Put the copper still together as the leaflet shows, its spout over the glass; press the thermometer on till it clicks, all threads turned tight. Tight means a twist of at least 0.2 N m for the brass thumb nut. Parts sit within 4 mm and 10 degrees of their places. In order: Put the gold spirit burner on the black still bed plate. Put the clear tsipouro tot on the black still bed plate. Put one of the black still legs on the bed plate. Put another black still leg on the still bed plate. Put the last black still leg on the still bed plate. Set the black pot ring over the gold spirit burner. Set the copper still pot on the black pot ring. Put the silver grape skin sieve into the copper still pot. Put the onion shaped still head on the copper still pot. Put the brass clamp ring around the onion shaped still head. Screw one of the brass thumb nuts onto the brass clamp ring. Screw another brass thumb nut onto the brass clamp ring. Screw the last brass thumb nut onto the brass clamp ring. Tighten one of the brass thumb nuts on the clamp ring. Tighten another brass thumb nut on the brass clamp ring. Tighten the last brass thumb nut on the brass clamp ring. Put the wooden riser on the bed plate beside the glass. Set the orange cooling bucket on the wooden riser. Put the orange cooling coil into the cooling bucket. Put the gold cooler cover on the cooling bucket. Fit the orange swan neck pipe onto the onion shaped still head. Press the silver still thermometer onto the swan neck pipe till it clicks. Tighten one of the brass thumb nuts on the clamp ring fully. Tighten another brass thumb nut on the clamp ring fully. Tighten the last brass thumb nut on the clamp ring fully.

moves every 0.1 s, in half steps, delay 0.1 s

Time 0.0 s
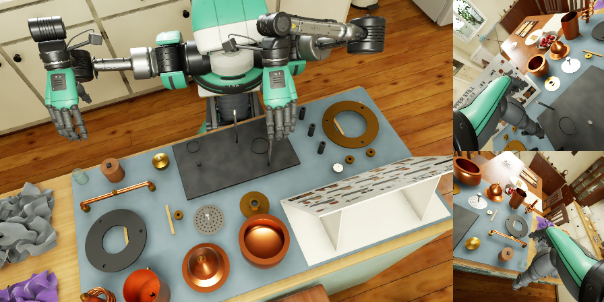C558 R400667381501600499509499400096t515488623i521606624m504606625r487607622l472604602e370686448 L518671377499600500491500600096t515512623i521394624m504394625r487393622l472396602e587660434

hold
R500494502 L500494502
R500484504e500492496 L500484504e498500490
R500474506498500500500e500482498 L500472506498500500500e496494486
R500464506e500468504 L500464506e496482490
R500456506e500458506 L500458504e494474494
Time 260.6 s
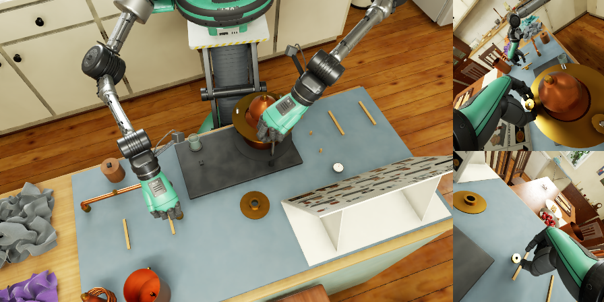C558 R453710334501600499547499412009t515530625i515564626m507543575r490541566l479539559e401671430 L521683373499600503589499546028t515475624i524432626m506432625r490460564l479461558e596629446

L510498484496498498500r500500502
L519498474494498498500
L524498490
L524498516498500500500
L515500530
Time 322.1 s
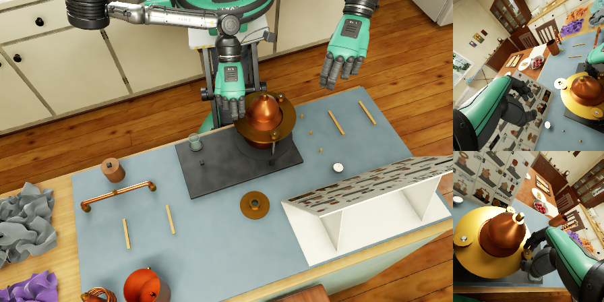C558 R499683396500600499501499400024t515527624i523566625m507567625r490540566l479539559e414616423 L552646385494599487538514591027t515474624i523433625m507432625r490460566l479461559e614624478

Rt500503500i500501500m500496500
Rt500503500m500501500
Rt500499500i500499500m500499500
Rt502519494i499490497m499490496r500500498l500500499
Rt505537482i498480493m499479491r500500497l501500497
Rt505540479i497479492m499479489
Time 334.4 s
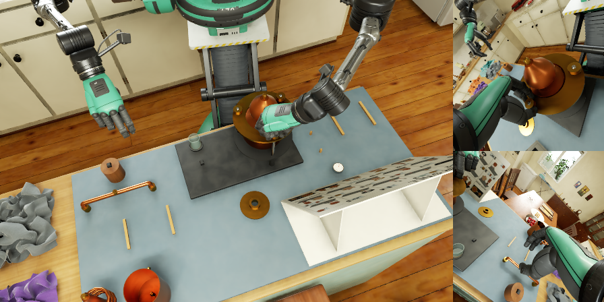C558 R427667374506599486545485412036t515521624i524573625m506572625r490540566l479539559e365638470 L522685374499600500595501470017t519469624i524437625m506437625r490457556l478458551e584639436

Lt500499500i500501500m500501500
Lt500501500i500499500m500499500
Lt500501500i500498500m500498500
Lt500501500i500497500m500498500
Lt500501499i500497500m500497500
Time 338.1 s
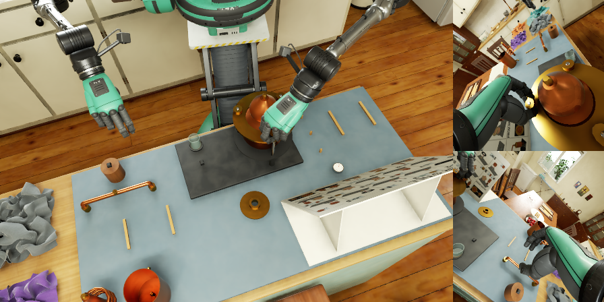C558 R427667374506599486545485412036t515521624i524573625m506572625r490540566l479539559e365638470 L522684374500600500587500550017t520469624i524437626m506438625r490460560l479460554e599631449

L500498504498588500500t495477491i497516494m500510495r500499497l500499498
L500498504498570500500t493476490i498517494m500510495
L500498504500560500500
L500496504500556500500t491476490m501510496r499499499l500499499
L500496502498538500500t491476491i497514495
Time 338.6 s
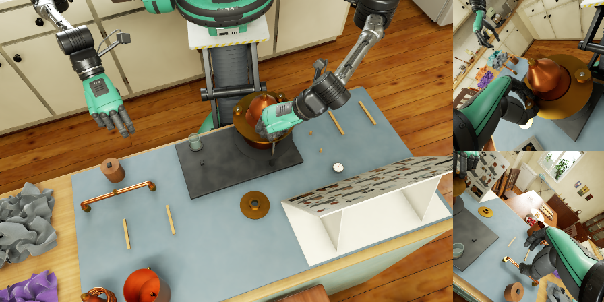C558 R427667374506599486545485412036t515521624i524573625m506572625r490540566l479539559e365638470 L522685374499600500598501481014t522468623i525440625m505439624r490459557l479459552e588640438

hold
Lt490477490i497510496m500513494r500498499
hold
L500498496t491480492i498508497m500511495r500499500
L500498496500500498500t496492498i499503499m500505498r500501500
Lt501500500i501500500m500499500
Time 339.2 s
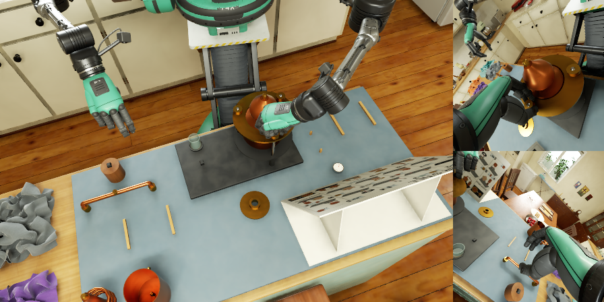C558 R427667374506599486545485412036t515521624i524573625m506572625r490540566l479539559e365638470 L522684375499600500595501470014t521468623i524442624m506437625r490457556l478458551e585641436

Lt500501500i500499500
Lt500501500i500499500m500498500
Lt499502500i500498500m500498500
Lt498504500i500495500m500496500r500500501l500500501
Lt495506500i500492500m500496500r500501504l500501501
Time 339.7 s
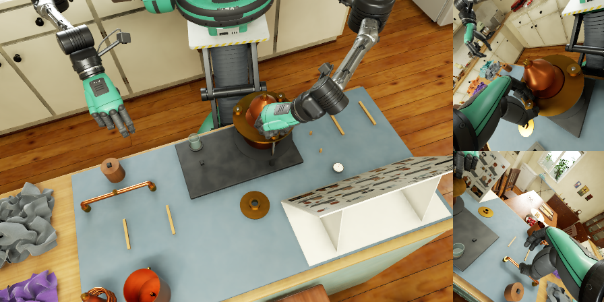C558 R427667374506599486545485412036t515521624i524573625m506572625r490540566l479539559e365638470 L522684374500600500595500470019t523471624i524439625m506435625r490458556l478458551e584641436

L500500498t494505500i499492500l500502505
L500500500500500500500t495502500i499496500r500501507l500501503
L500500500500498500500r500501505l501501506
L502500500500462500500r500501504
L502500500500418498500r500500502l501501504e565486547
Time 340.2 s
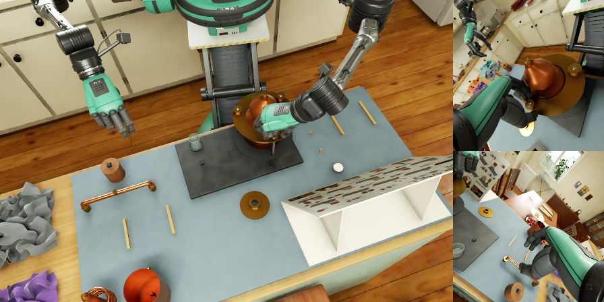C558 R427667374506599486545485412036t515521624i524573625m506572625r490540566l479539559e365638470 L522684374500600500595500470030t516476624i523431625m506431625r490459563l478460555e584641436

L502500502500398500500r500500502
L500498504498396502500t499500501
L498498502498402502500e539462543
L498498500500410502500
L498498500500420502500
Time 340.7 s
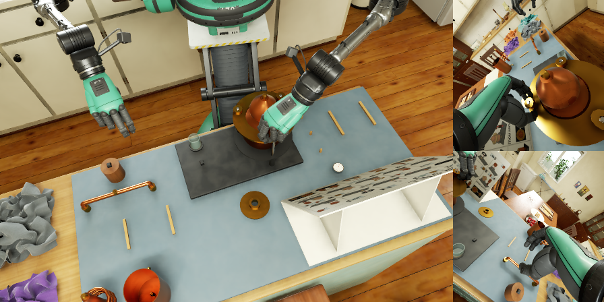C558 R427667374506599486545485412036t515521624i524573625m506572625r490540566l479539559e365638470 L522685374500600500585500553030t515476625i523431625m506431625r490460566l479461559e599635448

L498500500500450502500
L500498500498482500500
L502500500500496500500
Lt500495500i500501501m500503500
Lt500493500i500504501m500505500
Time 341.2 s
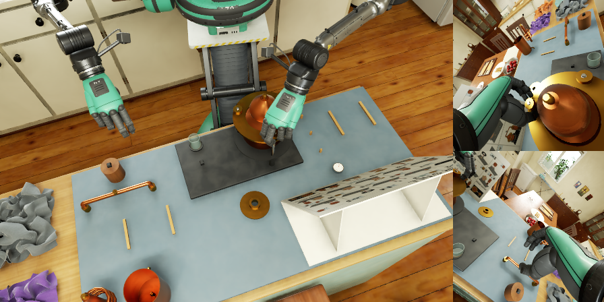C558 R427667374506599486545485412036t515521624i524573625m506572625r490540566l479539559e365637470 L522684374499600499559501581030t515476625i523431625m506431625r490460566l479461559e600630450

Li500504500m500505500
Lt500494500i500507500m500505500
Lt500499500i500507500m500501500
Lt500496499i500501500m500502500
Lt501486495i499505497m500506497r500500499l500500499
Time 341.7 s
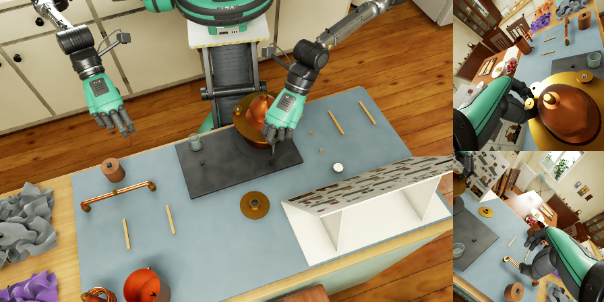C558 R427667374506599486545485412036t515521624i524573625m506572625r490540566l479539559e365637470 L522684374499600500558501581021t515471625i524436626m506435626r490460566l479461559e600630450

Lt502475491i498509496m500511495r500500497l500500497
L500500500500506500500t502477492l501500497
L500498500500536498500i499510497r500500497
L498498500500568498500r500500497l501499497
L498498500500586500500t501478493i499511497e486554478
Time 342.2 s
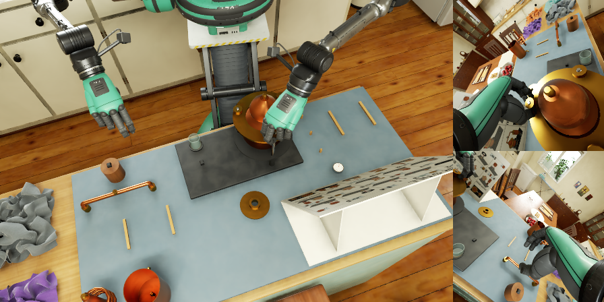C558 R427667374506599486545485412036t515521624i524573625m506572625r490540566l479539559e365637470 L522684374501600500572500569018t517469624i524435625m506437625r490460562l479461556e600631450

L498498502500598502500t499475491i498513496m499511496r500500497
L498498502500606502500t496472488i497514495m500512495r500500497l500500498
L498498504500610500500t493474489i497515495m500511495l500500498
L498498506498596500500t489474489r500499498
L498496506498554500500t487475489i499516494l500499499
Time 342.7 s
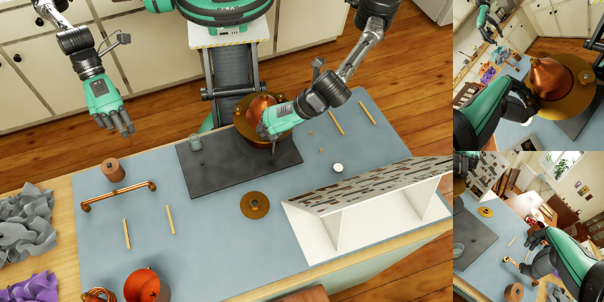C558 R427667373506599486545485412036t515521624i524573625m506572625r490540566l479539559e365638470 L522685374500600500599500484014t526466624i523436625m505439624r491460558l479460553e589642439

Lt486475489i499513495r499499499l500499499
Lt486475490i499509497m501512495r499499499
hold
Lt494486495i499505499m501508497
Lt498498499i500501499m500502499
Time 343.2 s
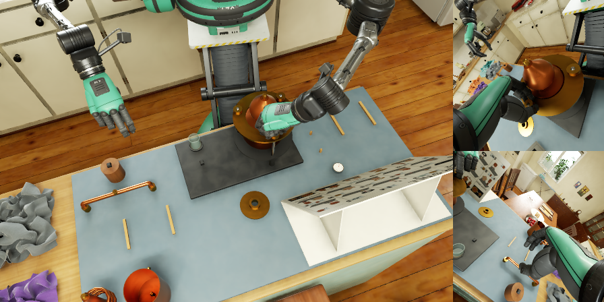C558 R427667374506599486545485412036t515521624i524573625m506572625r490540566l479539559e365638470 L522685375499600500595501470012t524466624i523440624m506437625r490459557l479459552e584643436

Lt500501500i500500499m499500500r500501500
Lt499501500i500499500m499499500
Lt498501500i500498500m499498500
Lt498501499i500497500m500497499
Lt495506500i500493501m500495500r500500502l500501502
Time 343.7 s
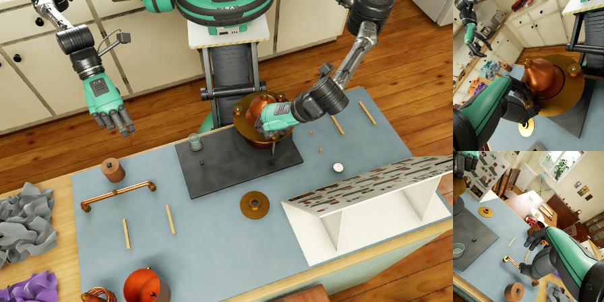C558 R427667374506599486545485412036t515521624i524573625m506572625r490540566l479539559e365638470 L522684374499600500595501470018t525469624i524438624m505435625r490460557l479459552e584643436

Lt492507500i500492501m501496500r500499505l500501503
Lt490507500i500495501
Lt494503500i500499500m501499500r500500503l501501505
Lt498500500r500500502
Lr500500502l500500504
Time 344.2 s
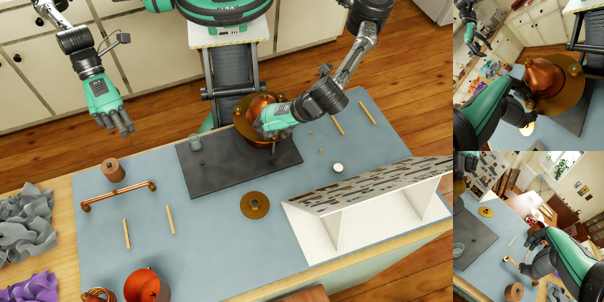C558 R427667374506599486545485412036t515521624i524573625m506572625r490540566l479539559e365638470 L522684374500600500595500470031t515477624i524431625m506431625r490459562l479461556e584643436

Lr500500502l500500502
Lr500500502
hold
Lr500500502
L502500500r500501501
L502500500500484500500
L502500500500440500500
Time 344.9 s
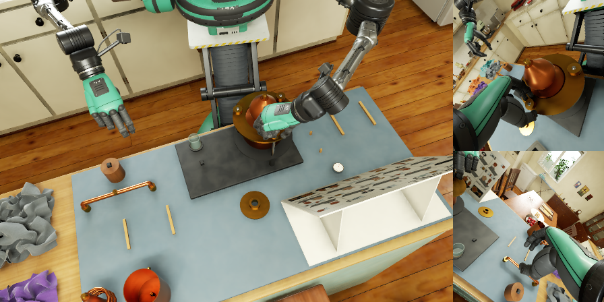C558 R427667374506599486545485412036t515521624i524573625m506572625r490540566l479539559e365638470 L522684374500600500596500472030t515476624i524431625m506431625r490460566l479461559e584643436

L500500500500406500500e569488549
L502498502500396500500
L500498502500408502500
L498496502498446504500
L498500500500482502500
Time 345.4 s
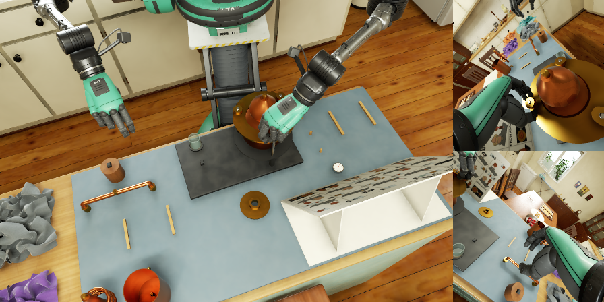C558 R427666374506599486545485412036t515521624i524573625m506572625r490540566l479539559e365638470 L522684374500600500588500547030t515476624i524431625m506431625r490460566l479461559e598640447

L498500498
Lt500498500i500502500m500503500
Lt500496500i500504500m500504500
Lm501504500
Lt499496500i500504500m501504500
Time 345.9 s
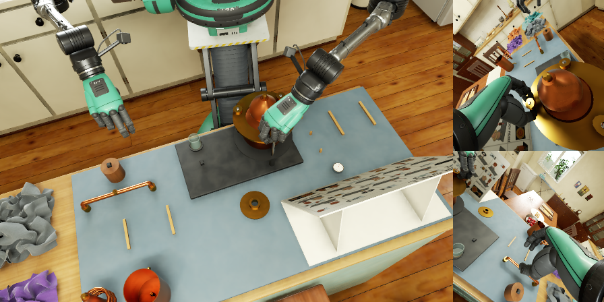C558 R427667374506599486545485412036t515521624i524573625m506572625r490540566l479539559e365638470 L522684374499600500586501550024t516473624i524434625m506434625r490460566l479461559e599639448

Lt499497500i500504500m500504500
Lt500499500i500499500m500499500
Lt502479493i498509497m499509496r500500499l500500499
Lt505461481i497519493m499518491r500500497l501500497
L500500502500510500500t507451469i496526488m499525486
L500500500500550498500t507453471r500500497l501499497e478524478
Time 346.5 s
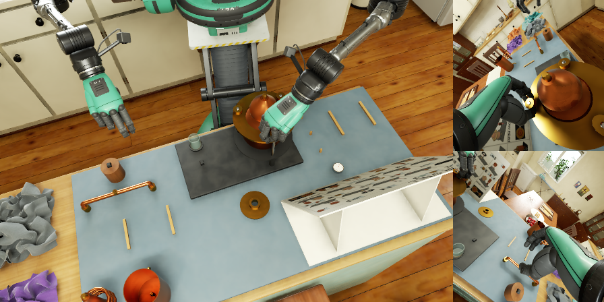C558 R427667374506599486545485412036t515521624i524573625m506572625r490540566l479539559e365638470 L522684374500600500587500549017t516468623i524436625m506436625r490460564l479461557e599639448

L500498500500590498500t507453471i494525489m500526486r500500497l501500498
L498498496500608502500i490516493m502527485l500500498
L494498498500602502500t501467483i493513495m503521490l500500499
L496498494498562502500t496493497i503509497m502507497r500500501l500500501
Lt493504501i506504498m500499500
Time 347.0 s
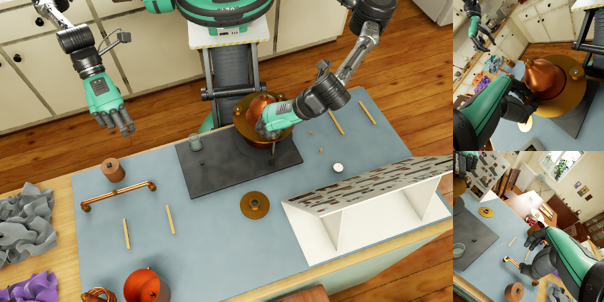C558 R427667374506599486545485412036t515521624i524573625m506572625r490540566l479539559e365638470 L522684375499600500596500473007t526461622i524441624m502438624r490460561l479461555e587645437

Lt492505501i504501499m500497500
Lt491505501i503499499m500496500
Lt492503500i502498499m499497500
Lt493507500i501492500m501493500r500500502l500500501
Lt493510501i497486502m502492501l500500502
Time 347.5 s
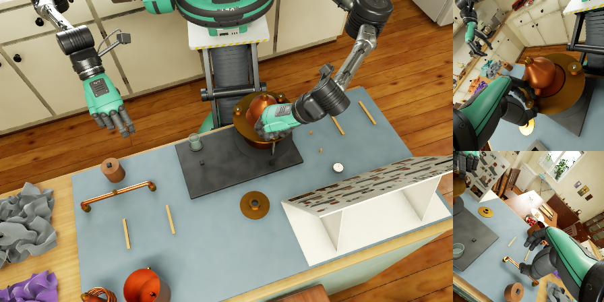C558 R427667374506599486545485412036t515521624i524573625m506572625r490540566l479539559e365638470 L522684373499600500596501471018t520470623i530440623m502433624r490460562l479461556e584645435

Lt495511501i494484502m503495501r500500502
Lt498505501i494486502m503498501r500500502l500500502
Lt500501500i493491501m502500500l500500502
Lt501499500i497498501
Li500504500
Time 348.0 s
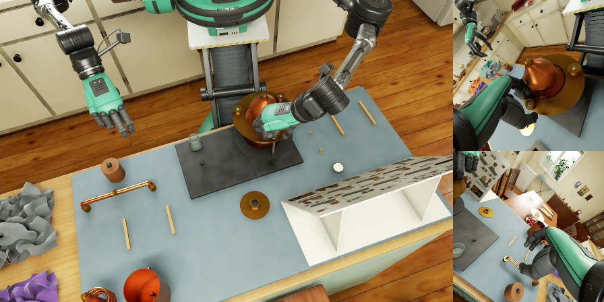C558 R427667374507599486545485412036t515521624i524573625m506572625r490540566l479539559e365638470 L522684374499600499595501470040t514479624i522422625m506427625r490460565l479461559e584645435

Li502506500r500500501
hold
hold
L500500502500494500500i500501500
L500500500500454498500i500501500e538492525
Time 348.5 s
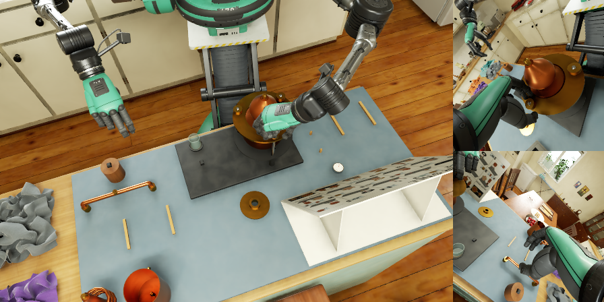C558 R427667374506599486545485412036t515521624i524573625m506572625r490540566l479539559e365638470 L522684374499600500596501471037t515479624i523427626m506427625r490460566l479461559e584645435

L502500500500412498500t501487497i500508498m500507498r500499499l500500499
L502498502500394500500t500499500i500503500m500502500r500499500l501500500
L500500504500398502500t500491499i500505499m500504499e557478551
L498498502500434504500t502476492i499513497m500512496r500500498l500500498
Lt504461483i498521493m499520492r500500497l500500497
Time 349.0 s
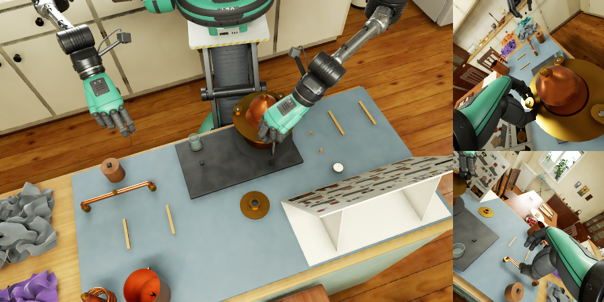C558 R427667374506599486545485412036t515521624i524573625m506572625r490540566l479539559e365638470 L523684374500600500589500546024t515471623i524433625m506432624r490459566l479461559e598642446

L498498498t499508502i500496501m500497502r500500501l500500501
L498498498498500500500t500501501i499499501m500499501r500500502l500500502
Lt502478492i498510497m500509497r499500500l500500501
L500500500500500500500t505458479i497522492m500520491r500500497l500500497
Lt507453471i497525489m499523488
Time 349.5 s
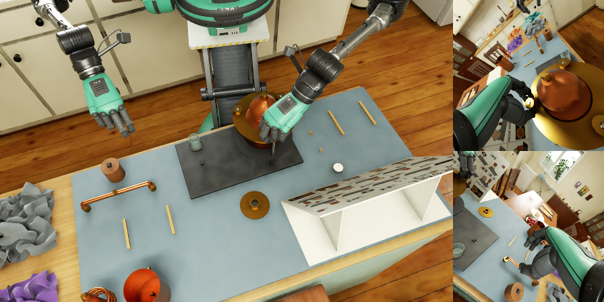C558 R427667374506599486545485412036t515521624i524573625m506572625r490540566l479539559e365638470 L522684374500600499586501550018t515469623i524435625m506436624r490460565l479461559e599641448

L500498500500504500500t507453471i496527489m499524488r500500497
L498498500500540498500r500500497l501499498
L498498502500582498500l501499498
L498500502500604500500t504453470i495526488r500500497l501499498
L498500502500608500500t501459477i496524490m500519491l500500498e425506444
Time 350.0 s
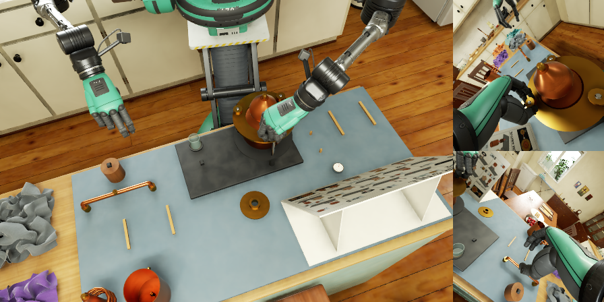C558 R427667374506599486545485412036t515521624i524573625m506572625r490540566l479539559e365638470 L523684373500600499599500513014t523466623i524435625m505439624r490460560l479460555e595643444

L498498506500576500500t495482493i499511496m501506497r500500499l500501500
L498498510502532500500t492503501i500501500m501496501r500500502l500500501
L502498510t492504501i501499500m499495501r500500502
Lt492503500i501498500m500495501
Lt495502500i501497500m500497500
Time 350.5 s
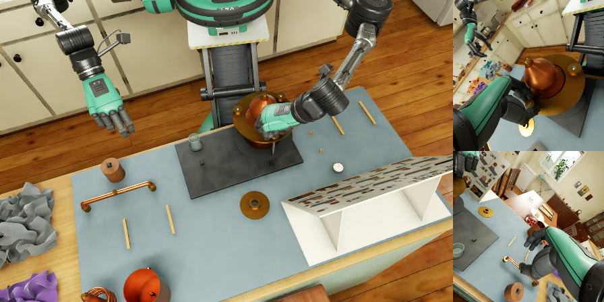C558 R427667374506599486545485412036t515521624i524573625m506572625r490540566l479539559e365638470 L522684374499600500595501470019t524469623i523435625m506436624r490460561l479460555e584644435

Lt497504500i500495500m500496500l500500501
Lt495511501i500493500m500490500r500500502l500500502
Lt494511501i500495500m500491501l500501503
Lt495506501m501496501r500500502
Lr500500502l500501502
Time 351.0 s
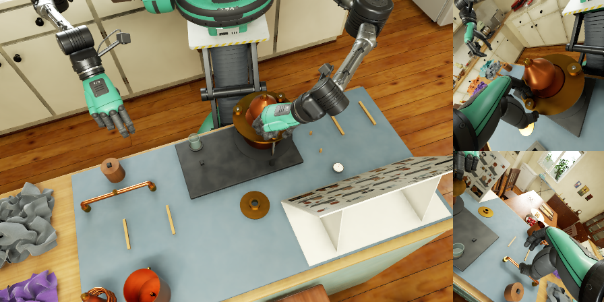C558 R427667374507599486545485412036t515521624i524573625m506572625r490540566l479539559e365638470 L522684374500600500595500470038t517480624i524428625m506426625r490460563l479461557e584644435

Lt499499500r500500502l500500502
Lm500501500r500500502
hold
hold
L500488500
L500476500500498500500t500498500i500503500m500503500
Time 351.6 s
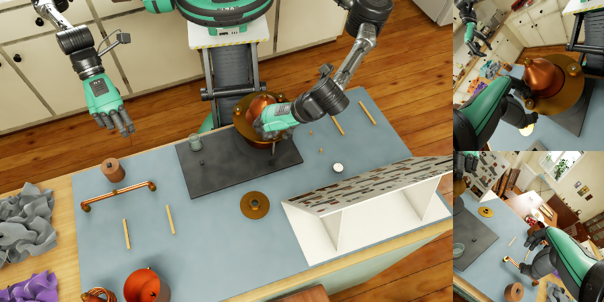C558 R427667374506599486545485412036t515521624i524573625m506572625r490540566l479539559e365638470 L522684374500600500595500470037t515480624i524427625m506427625r491460565l478461559e584644435

L500464500500492500500t500494499i499503499m500503499
L500458500500486500500t502477494i498511498m499511497r500500498l501500498
L502462502500476500500t500497500i500501500m500501500r500500501l501500500
L502468502500470500500t501484496i499508499m500509498r500500499l500500499
L500472500500466500500t499511503i501495501m500496502r500500502l500500501
